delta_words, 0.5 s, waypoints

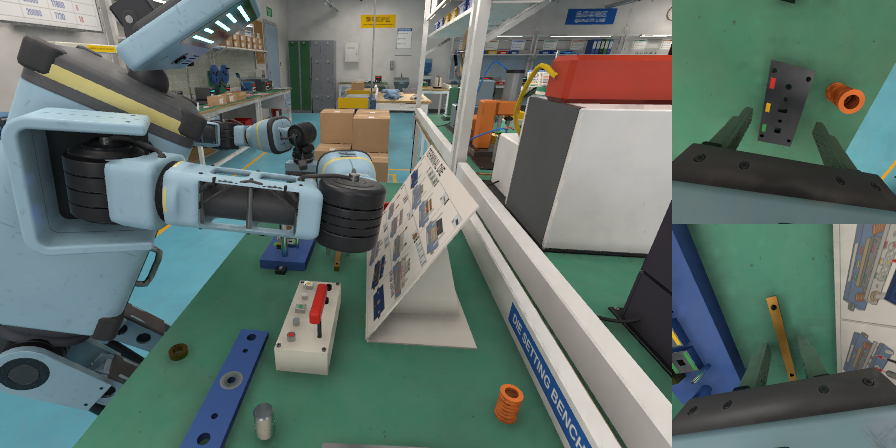R 7 426 771, 0 100 1, 100 0 -7, 38. L -105 408 1108, 0 100 0, -99 0 16, 84. Base. Camera 449, 0 42 91, 100 0 0

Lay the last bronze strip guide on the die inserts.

R down 2 close 38 L right 0 B500500500
